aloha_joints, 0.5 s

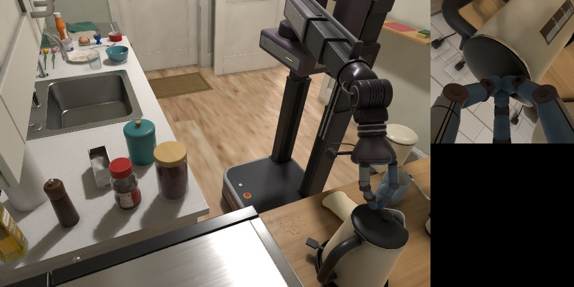R joints -68 151 135 6 -51 -128, 368 821 233, 17 61 -78, -94 -14 -31, 0, tips 0 -8 147, 6 3 147, -7 3 147. Torso joints 855. Camera 880 1069 744, -31 -71 -63, -93 38 2
[-1.180, 0.151, 0.135, 0.099, -0.896, -2.241, 0.00, 0.000, -0.008, 0.147, 0.006, 0.003, 0.147, -0.007, 0.003, 0.147, 0.855]

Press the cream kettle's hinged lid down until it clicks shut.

[-1.184, 0.157, 0.141, 0.076, -0.962, -2.229, 0.00, 0.000, -0.005, 0.145, 0.001, 0.000, 0.144, -0.001, 0.000, 0.143, 0.854]
